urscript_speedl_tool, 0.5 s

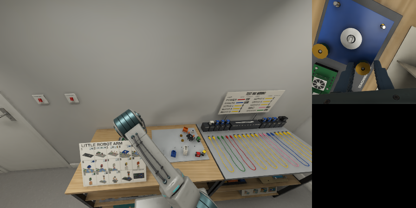R -186 788 541, 0 100 0, 52 0 -85, 34. Base. Camera 858, 0 57 82, 100 0 0

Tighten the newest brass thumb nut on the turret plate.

speedl(in_tool([0.000, 0.000, 0.001, -0.01, 0.00, -2.15]), a=5)
rq_move(176)
set_base([0.000, 0.000, 0.000])
